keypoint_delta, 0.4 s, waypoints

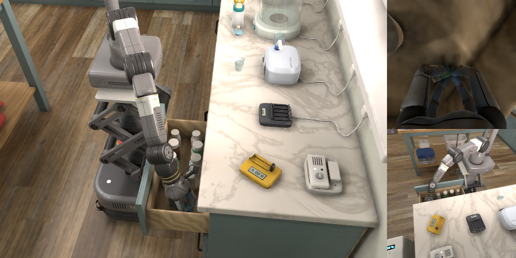R -31 1110 659, 36 86 -35, -18 -31 -94, 11, tips 0 -16 122, 9 0 120, 0 8 120, -17 0 122. Camera 1131, -1 74 68, 100 1 0

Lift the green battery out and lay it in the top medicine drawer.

R500502500502502507498497491t500495501i504500500m500504500r495500501
